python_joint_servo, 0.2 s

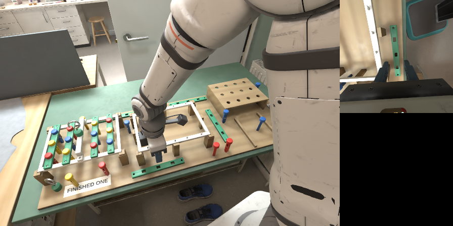R joints -18 17 131 0 32 120, 420 114 116, -1 0 -100, -98 21 1, 38. Torso joints 543. Base. Camera 104 221 632, 63 -33 -70, -49 -87 -3
arm.servo_j([-0.306, 0.297, 2.293, 0.005, 0.560, 2.087])
arm.gripper.move(0.038)
torso.move(0.543)
base.move(0.000, 0.000, 0.000)

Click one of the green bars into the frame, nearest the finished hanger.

arm.servo_j([-0.305, 0.322, 2.297, 0.005, 0.531, 2.086])
